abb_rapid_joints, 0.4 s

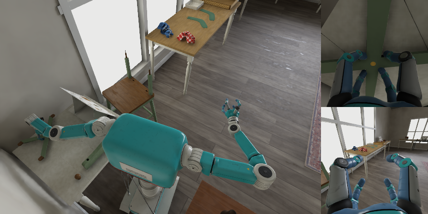R joints -9 97 3 127 154 23 74, 500 -398 380, 97 26 0, 18 -68 -71, 73, tips 0 -43 123, 43 0 123, 0 43 123, -43 0 123. L joints -32 61 54 38 -118 84 -87, -56 845 44, -1 0 -100, 99 -14 -1, 57, tips 0 35 122, 30 0 121, 0 -35 122, -20 0 124. Torso joints 403. Base. Camera -384 -238 1302, 58 22 -78, 37 -93 1
T_ROB_R: MoveAbsJ [-9.0,96.8,2.6,127.2,153.5,22.7,74.0], vmax, fine, tool0;
T_ROB_R: g_MoveTo 72.7;
T_ROB_R: Set_thumb [0.0,-42.9,122.7];
T_ROB_R: Set_index [43.0,0.0,123.0];
T_ROB_R: Set_middle [0.0,43.3,123.1];
T_ROB_R: Set_ring [-42.6,0.0,122.6];
T_ROB_L: MoveAbsJ [-32.4,61.3,53.9,38.4,-117.6,84.2,-87.0], vmax, fine, tool0;
T_ROB_L: g_MoveTo 56.9;
T_ROB_L: Set_thumb [0.0,35.2,121.8];
T_ROB_L: Set_index [29.6,0.0,121.4];
T_ROB_L: Set_middle [0.0,-35.1,122.2];
T_ROB_L: Set_ring [-20.1,0.0,124.1];
Set_torso [402.6];
Set_base [0.0,0.0,0.0];

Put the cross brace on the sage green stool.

T_ROB_R: MoveAbsJ [-8.9,96.6,2.4,127.1,153.3,22.7,74.0], vmax, fine, tool0;
T_ROB_R: Set_thumb [0.0,-42.7,122.7];
T_ROB_R: Set_index [43.3,0.0,123.0];
T_ROB_R: Set_ring [-42.8,0.0,122.6];
T_ROB_L: MoveAbsJ [-44.1,58.1,69.3,57.7,-111.8,93.5,-77.9], vmax, fine, tool0;
T_ROB_L: g_MoveTo 42.2;
T_ROB_L: Set_thumb [0.0,17.7,116.3];
T_ROB_L: Set_index [-2.3,0.0,104.6];
T_ROB_L: Set_middle [-8.5,-8.0,111.2];
T_ROB_L: Set_ring [23.0,0.0,88.6];
